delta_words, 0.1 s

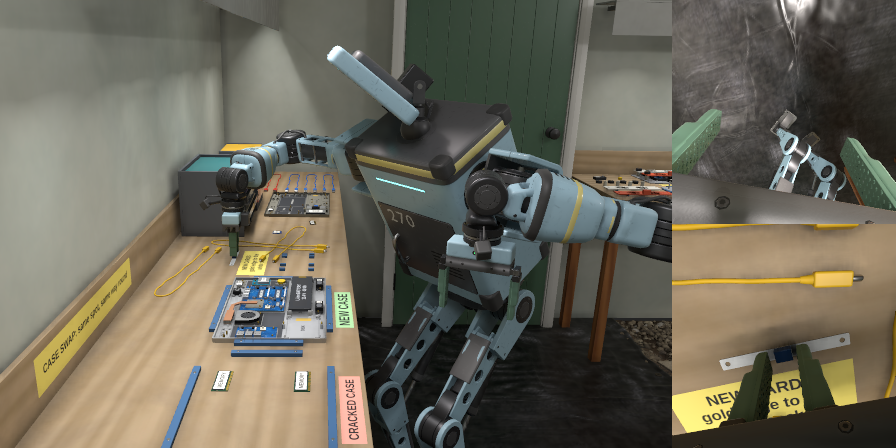R -288 567 1646, -1 100 1, -2 -1 100, 24. L 258 439 987, 0 100 0, -90 0 43, 110. Base. Camera 591, 0 28 96, 100 -1 0

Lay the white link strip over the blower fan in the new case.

R down 8 tipaway 0 L right 0
